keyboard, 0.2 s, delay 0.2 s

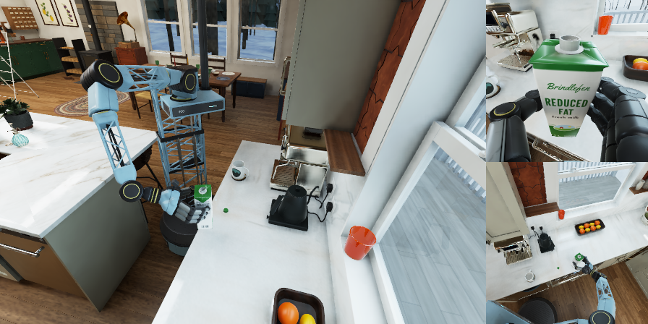R -140 680 669, 92 36 15, 11 12 -99, 62, tips 0 -45 175, 30 40 178, 0 41 178, -30 41 178. Camera 897, 3 56 83, 100 -4 0

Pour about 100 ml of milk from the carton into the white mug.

> a9 f11 s45 k2 e3 x15
